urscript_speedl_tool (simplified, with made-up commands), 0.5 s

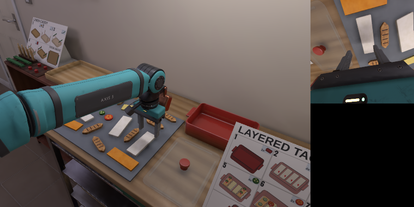R -7 532 586, 1 100 0, -81 1 58, 64. Camera 620, 2 57 82, 100 -3 0

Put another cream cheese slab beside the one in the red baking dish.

speedl(in_tool([0.010, 0.014, 0.031, 0.00, 0.00, 0.00]), a=5)
rq_move(106)
